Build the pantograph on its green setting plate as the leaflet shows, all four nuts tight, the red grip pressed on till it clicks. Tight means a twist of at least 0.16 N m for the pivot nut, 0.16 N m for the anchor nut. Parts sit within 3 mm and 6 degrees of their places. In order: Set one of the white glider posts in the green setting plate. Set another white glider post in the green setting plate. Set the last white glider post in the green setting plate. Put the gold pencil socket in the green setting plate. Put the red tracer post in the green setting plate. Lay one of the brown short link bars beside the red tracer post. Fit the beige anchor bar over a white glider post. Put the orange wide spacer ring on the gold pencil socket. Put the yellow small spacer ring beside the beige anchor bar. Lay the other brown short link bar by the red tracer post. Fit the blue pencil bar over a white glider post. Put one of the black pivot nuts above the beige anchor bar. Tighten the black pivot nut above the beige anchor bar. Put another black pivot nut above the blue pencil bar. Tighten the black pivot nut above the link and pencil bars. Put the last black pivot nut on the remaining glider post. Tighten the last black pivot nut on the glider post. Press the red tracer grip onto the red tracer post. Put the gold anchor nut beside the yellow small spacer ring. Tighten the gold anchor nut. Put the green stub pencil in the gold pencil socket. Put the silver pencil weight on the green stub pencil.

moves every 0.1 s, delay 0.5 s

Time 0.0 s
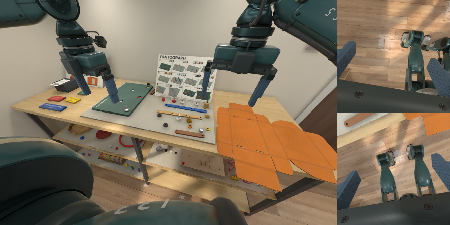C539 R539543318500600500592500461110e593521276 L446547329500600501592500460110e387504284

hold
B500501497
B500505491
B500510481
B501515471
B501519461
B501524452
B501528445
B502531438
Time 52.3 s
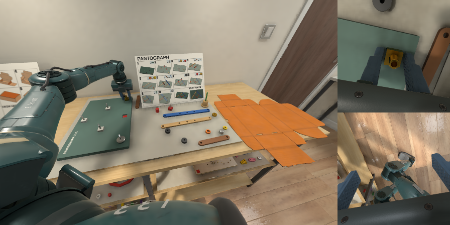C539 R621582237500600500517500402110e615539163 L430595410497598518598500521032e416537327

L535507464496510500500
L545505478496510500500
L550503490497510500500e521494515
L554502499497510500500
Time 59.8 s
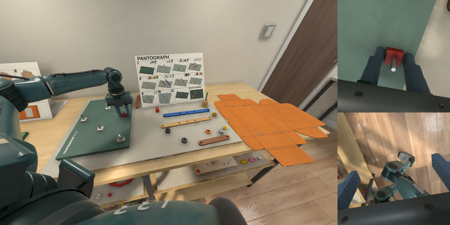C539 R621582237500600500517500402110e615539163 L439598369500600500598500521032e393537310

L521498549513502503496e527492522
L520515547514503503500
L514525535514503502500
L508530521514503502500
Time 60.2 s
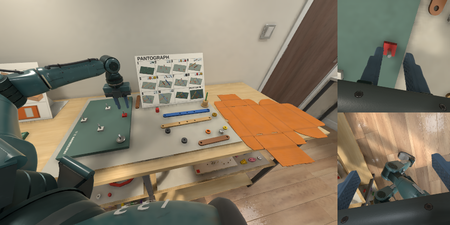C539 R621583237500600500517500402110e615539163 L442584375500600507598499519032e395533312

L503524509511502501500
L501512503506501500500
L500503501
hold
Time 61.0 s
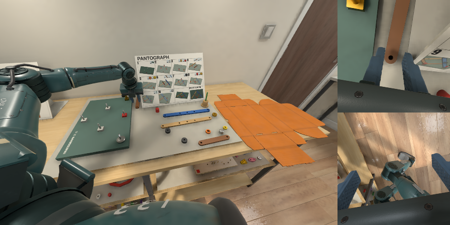C539 R621582237500600500517500402110e615539163 L450593396496594535599499514028e404534320

L499519500
L500515500
L500512499
L500508500
hold
L500501500500500500484
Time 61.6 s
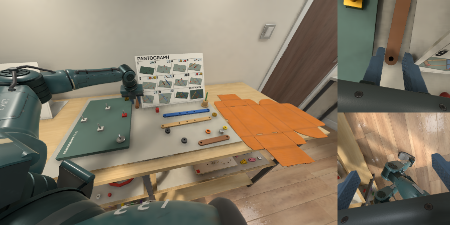C539 R621582237500600500517500402110e615539163 L450597396496594535599499514028e404536320

hold
hold
hold
L500498500
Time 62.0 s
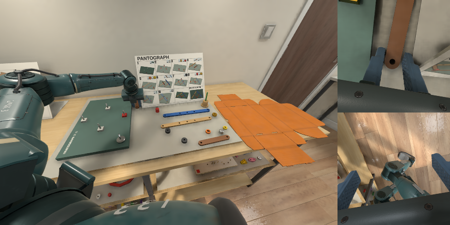C539 R621582237500600500517500402110e615539163 L450602396496594535599499514028e405537320

L499490500500496500500
L499480499500491500500
L497468495500483501500e502486500
L493461488500475501500
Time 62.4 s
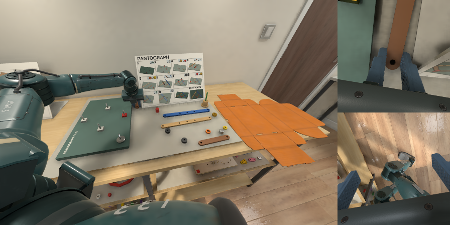C539 R621582237500600500517500402110e615539163 L450602396496594535599499514022e405537320

L487464476500470501500
L481475464500469500500
L479487459500470500500
L479497458499470500500
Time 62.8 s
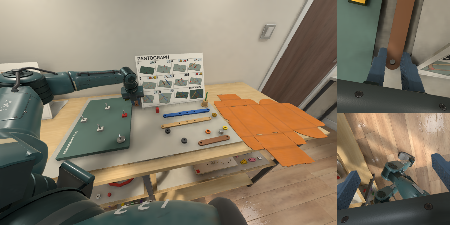C539 R621582237500600500517500402110e615539163 L449594395491594534596499527022e405534320

L483505465499470500500
L487508474499471500500e495499495
L493507485499482501500e499499499
L498502494499493501500e500499500
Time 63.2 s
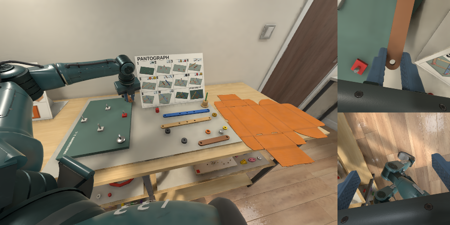C539 R621583237500600500517500402110e615539163 L443583382478593528576499565022e400532316

hold
L500500501500500500500
hold
hold
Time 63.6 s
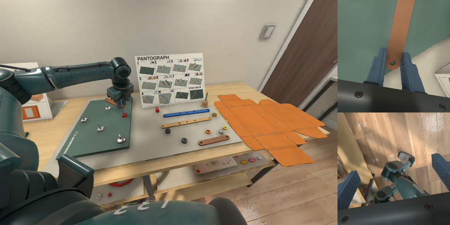C539 R621582237500600500517500402110e615539163 L437585370469594517547499588022e396532313

L500504500
L500508500
L500509500
L500507500
L500506500
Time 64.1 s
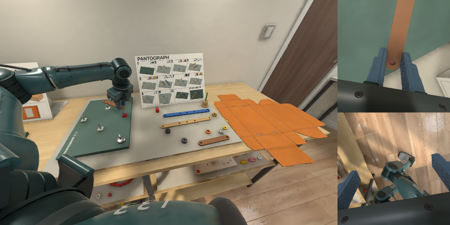C539 R621583237500600500517500402110e615539163 L437586370469594517546500589022e397532313

L500506500
L500505500
L500505500
L500504501
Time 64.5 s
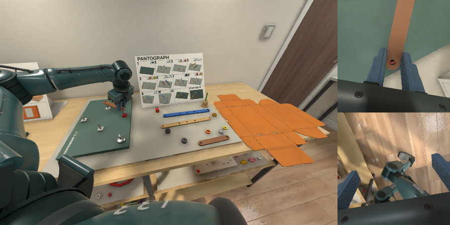C539 R621583237500600500517500402110e615539163 L437588370469594517547500589022e397533313

L500503502500499500500
L500502500
L501502498
L500501499500501500500
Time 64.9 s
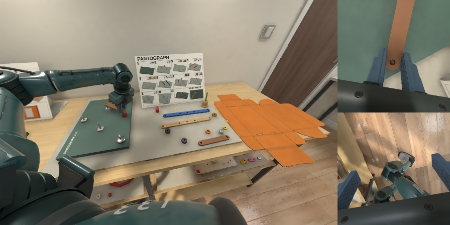C539 R621583237500600500517500402110e615539163 L437591370469594517547500589022e397534313

L498501501500502500500
L500501502
L502501501
L501500499500499500500
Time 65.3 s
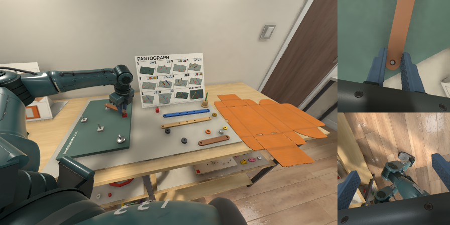C539 R621583237500600500517500402110e615539163 L437592370469594516546500589022e397534314

L498501497
L498501498
L500502500
hold
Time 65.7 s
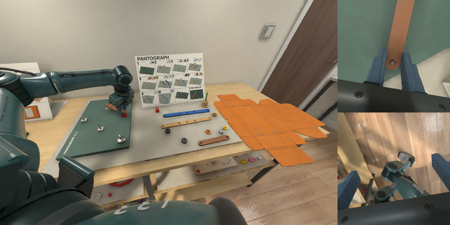C539 R621583237500600500517500402110e615539163 L437592371469594517547500588022e397534314

L501501501
hold
hold
hold
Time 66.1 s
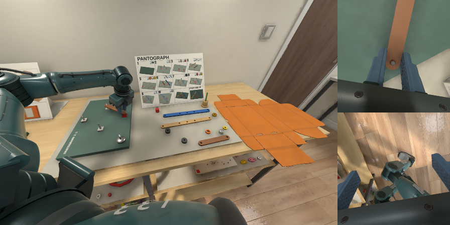C539 R621583237500600500517500402110e615539163 L437593370469594517546500589022e397534313

L500503500
L500505500
L500507500
L500507501
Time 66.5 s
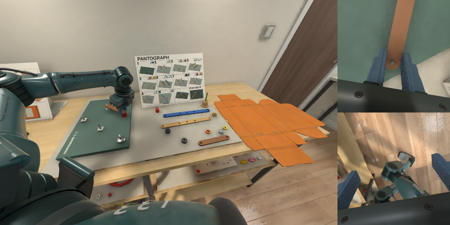C539 R621583237500600500517500402110e615539163 L437593370469594516546500589022e397534314

hold
hold
L500501500500500500514
L500501500500500500506
hold
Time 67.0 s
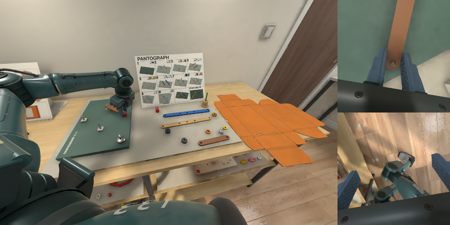C539 R621583237500600500517500402110e615539163 L437595370469594516546500589022e397535314

hold
L500498500
L500489500
L503478500500502500500
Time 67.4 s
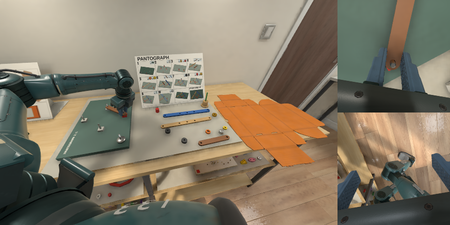C539 R621583237500600500517500402110e615539163 L437596371469594517546500589027e397535314

L515472499499513498500
L529472499498524497500e503489501
L543481497497532496500e509489506
L552491496496536496503e514493511
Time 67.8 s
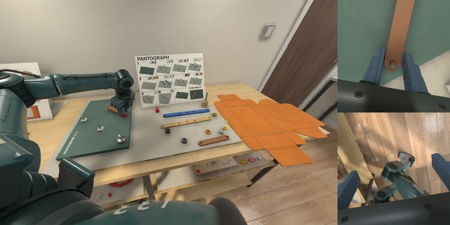C539 R621583237500600500517500402110e615539163 L437595371469594516546500589028e397535314

L556498495496538497500e518495514
L556500494495538497500e523493516
L556501493495537498500
L556501493495537499500
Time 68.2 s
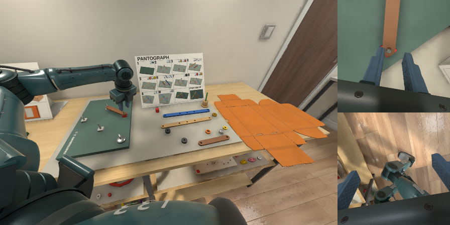C539 R621582237500600500518500402110e615539163 L445584370476595521566500575028e399531315

L556501493495537499500
L555500493494537500500
L554500492494538501500e539496516
L554501492495538501500e543498515
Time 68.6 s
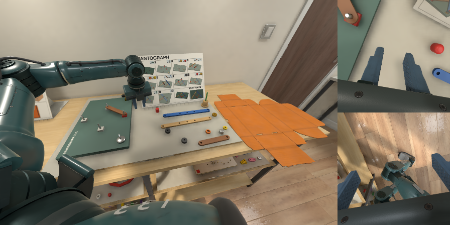C539 R621582237500600500517500402110e615539163 L469583368493597523595500530031e408528321

L553502492496537502500e545500513
L552504492496537503500e549503511
L548511493496538503500e548505508
L540519494496538504500
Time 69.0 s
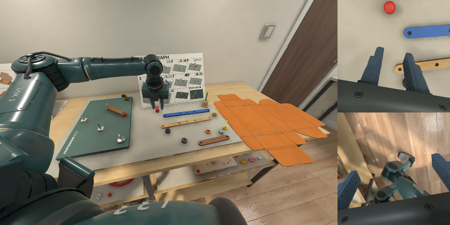C539 R621582237500600500517500402110e615539163 L492583365503599516597501477031e423527329

L526524496497537504500
L513524497498535504500
L504515499499523503500
L501505500
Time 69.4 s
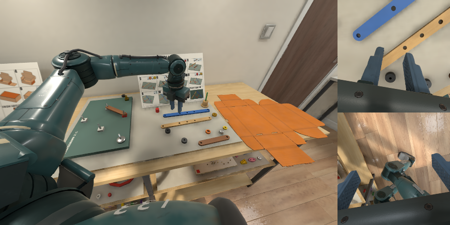C539 R621582237500600500517500402110e615539163 L515585362506600507571501429031e443528333

hold
hold
L500508500
L500516500
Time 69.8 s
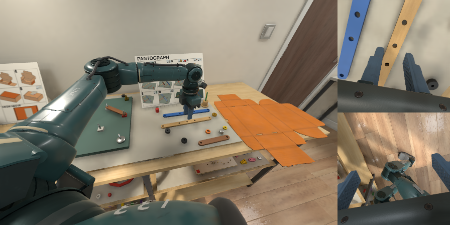C539 R621582237500600500517500402110e615539163 L524594360501600500527500404031e454534334

L500519499
L500515499
L500511500
L500508500
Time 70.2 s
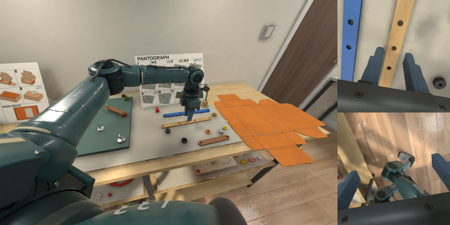C539 R621582237500600500517500402110e615539163 L524596360501600500524500403031e454534334

hold
hold
L500499500500500500481
hold
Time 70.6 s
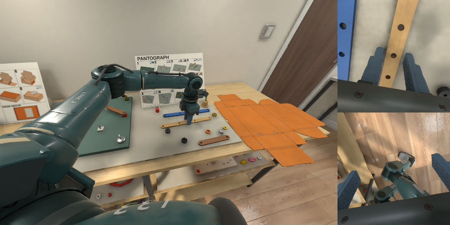C539 R621582237500600500517500402110e615539163 L524602360500600500524500403031e454538335

L500500500
hold
L500499500
L498491500500502499500e497492500
